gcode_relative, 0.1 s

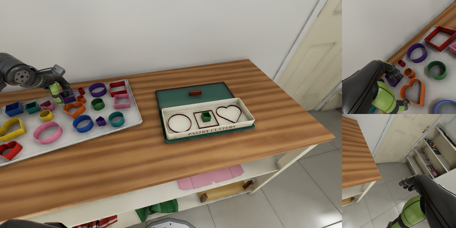R 328 -482 271, 1 0 -100, 87 -49 1, 96, tips 15 -12 123, 21 106 124, 4 106 125, -13 107 122, -28 104 102. L 483 507 91, 0 0 -100, -94 -33 0, 48, tips 15 -16 125, 24 -78 126, 6 -78 126, -10 -40 66, -21 -39 60. Base. Head 10 48. Camera 97 14 515, 66 11 -75, 17 -98 0

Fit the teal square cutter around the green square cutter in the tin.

T1 G91 G1 X-0.2 Y0.3 Z0.2
T2 G91 G1 X-2.5 Y28.3 Z0.1 A0.0 B0.0 C4.2 S47.7
